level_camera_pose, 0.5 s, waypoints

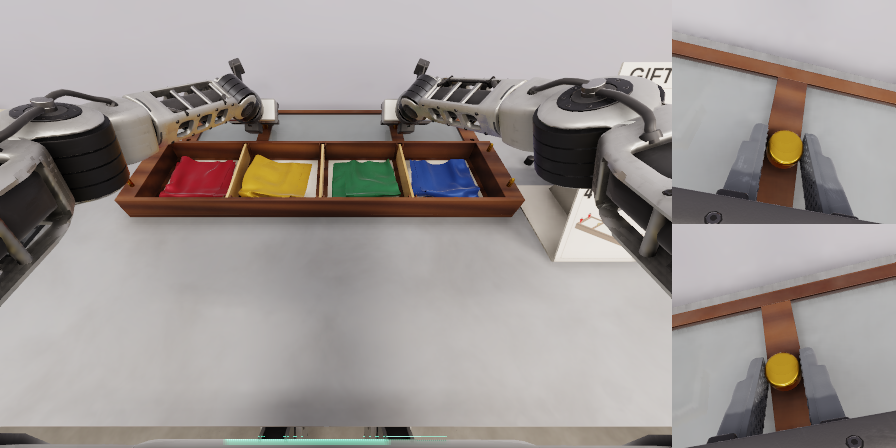R 161 381 644, 0 67 75, 100 0 0, 27. L -190 381 645, 0 67 75, 100 0 0, 27. Base. Head 0 52. Camera 408, 0 79 62, 100 0 0
R540595411500567575600500500027 L453595411500567575600500500027 B500500500 E500500

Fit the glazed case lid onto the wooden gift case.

R540594411500567575600500500015 L452594411500567574600500500015 B501500500
